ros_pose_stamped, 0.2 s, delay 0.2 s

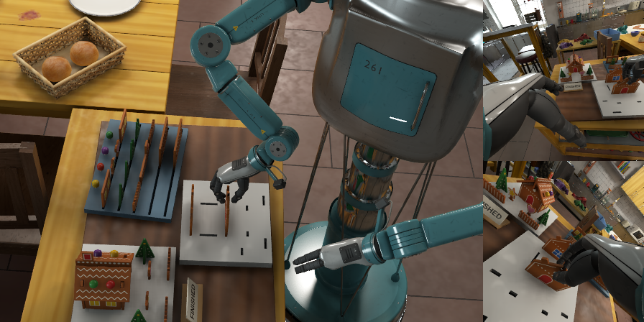R 378 -252 124, 4 -3 -100, 47 -88 4, 14, tips 15 33 125, 21 61 125, 4 61 125. L 499 45 242, -30 -40 -87, -79 61 -1, 96, tips 15 12 123, 21 -106 124, 4 -106 125. Base. Camera 1497 279 1624, -61 -28 -74, -49 87 8
right_pose: {position: {x: 0.3780, y: -0.2523, z: 0.1237}, orientation: {x: 0.970, y: 0.242, z: 0.018, w: 0.018}}
right_gripper: {position: 0.0137}
right_thumb: {thumb_x: 0.0147, thumb_y: 0.0325, thumb_z: 0.1249}
right_index: {index_x: 0.0213, index_y: 0.0613, index_z: 0.1252}
right_middle: {middle_x: 0.0042, middle_y: 0.0610, middle_z: 0.1252}
left_pose: {position: {x: 0.4987, y: 0.0450, z: 0.2416}, orientation: {x: 0.423, y: -0.868, z: 0.117, w: 0.231}}
left_gripper: {position: 0.0960}
left_thumb: {thumb_x: 0.0151, thumb_y: 0.0120, thumb_z: 0.1231}
left_index: {index_x: 0.0212, index_y: -0.1056, index_z: 0.1242}
left_middle: {middle_x: 0.0041, middle_y: -0.1062, middle_z: 0.1253}
base: {forward: 0.0000, left: 0.0000, turn_left: 0.000}

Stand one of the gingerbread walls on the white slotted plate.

right_pose: {position: {x: 0.3868, y: -0.2798, z: 0.1628}, orientation: {x: 0.970, y: 0.242, z: 0.018, w: 0.018}}
right_gripper: {position: 0.0140}
right_thumb: {thumb_x: 0.0148, thumb_y: 0.0323, thumb_z: 0.1249}
right_index: {index_x: 0.0213, index_y: 0.0614, index_z: 0.1251}
right_middle: {middle_x: 0.0045, middle_y: 0.0610, middle_z: 0.1252}
left_pose: {position: {x: 0.4988, y: 0.0451, z: 0.2415}, orientation: {x: 0.423, y: -0.868, z: 0.117, w: 0.231}}
base: {forward: -0.0001, left: 0.0000, turn_left: 0.000}
